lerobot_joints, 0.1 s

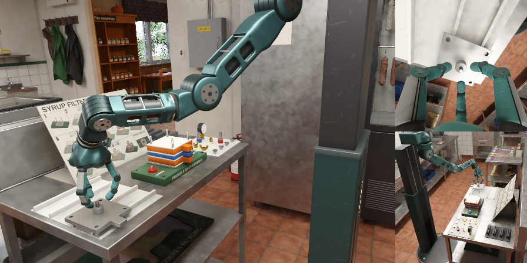R joints -62 44 50 -38 -81 -107, 394 454 68, 0 0 -100, -99 14 0, 44, tips 0 -30 152, 26 15 153, -26 15 152. Torso joints 791. Base. Camera -231 902 435, 53 -80 -27, -84 -54 -4
{"j1.pos": -62.5, "j2.pos": 43.8, "j3.pos": 50.1, "j4.pos": -38.3, "j5.pos": -80.9, "j6.pos": -107.4, "grip.pos": 29, "thumb_x.pos": 0.0, "thumb_y.pos": -30.3, "thumb_z.pos": 152.3, "index_x.pos": 25.9, "index_y.pos": 14.9, "index_z.pos": 152.5, "middle_x.pos": -26.0, "middle_y.pos": 15.0, "middle_z.pos": 152.3, "t1.pos": 791.4, "forward.pos": 0.0, "left.pos": 0.0, "turn_left.pos": 0.0}

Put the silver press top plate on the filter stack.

{"j1.pos": -62.3, "j2.pos": 44.4, "j3.pos": 45.2, "j4.pos": -38.3, "j5.pos": -77.5, "j6.pos": -105.0, "grip.pos": 30, "thumb_x.pos": 0.0, "thumb_y.pos": -29.8, "thumb_z.pos": 152.3, "index_x.pos": 26.4, "index_y.pos": 14.6, "index_z.pos": 152.6, "middle_x.pos": -26.3, "middle_y.pos": 15.3, "middle_z.pos": 152.4, "t1.pos": 791.3, "forward.pos": 0.0, "left.pos": 0.0, "turn_left.pos": 0.0}
